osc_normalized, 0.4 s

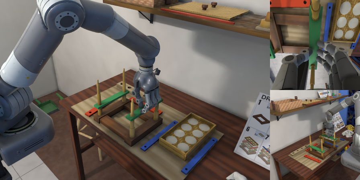R 532 -221 190, 0 0 -100, -3 -100 0, 12, tips 0 -20 176, 30 16 178, 0 16 178, -30 15 179. Camera -133 -742 786, 64 56 -52, 66 -75 2

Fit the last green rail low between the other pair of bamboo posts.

[-0.002, -0.004, -0.271, 0.000, 0.001, 0.012, 1.00, 0.000, 0.000, 0.000, 0.000, 0.000, 0.000, 0.000, 0.000, 0.000, 0.000, 0.000, 0.000]
